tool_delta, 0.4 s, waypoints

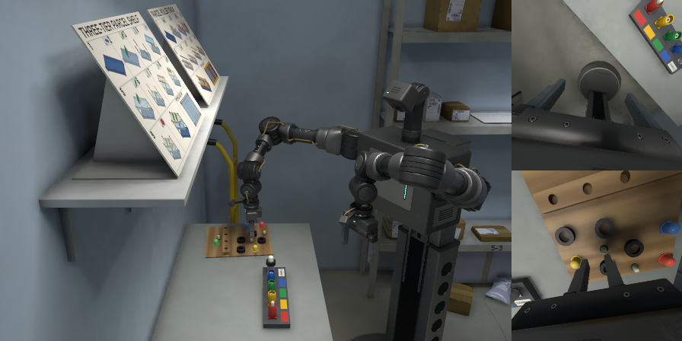R -25 992 1749, 0 100 0, -6 0 100, 28. L 316 774 1250, 0 100 0, -50 0 87, 110. Base. Camera 1060, 0 37 93, 100 1 0

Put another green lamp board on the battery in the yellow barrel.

R502515513500500500500 L500500500 B500500500
